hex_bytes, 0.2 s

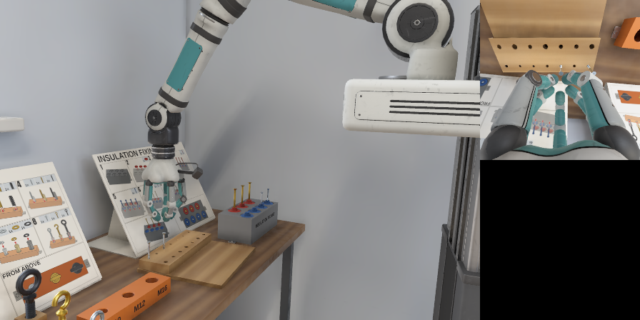R -191 308 1014, 0 100 0, -96 0 -28, 20, tips 0 -18 147, 18 -6 147, 10 15 146, -10 15 147, -17 -5 147. Base. Camera 432, 0 15 99, 100 -3 0

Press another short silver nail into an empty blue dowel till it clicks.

81F7E594F800800800DF8800800800800800800800800800800800800800800800800800800
